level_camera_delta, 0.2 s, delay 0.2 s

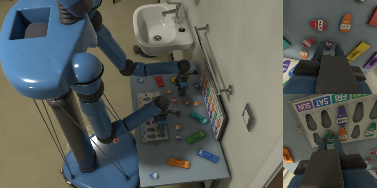R 58 1410 887, 0 100 0, -10 0 100, 27. L 191 1411 1137, 1 100 0, -21 1 98, 40. Base. Camera 1440, -3 78 62, 100 4 0

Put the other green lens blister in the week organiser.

R500509500500499500515 L500512500500499500483 B500500500
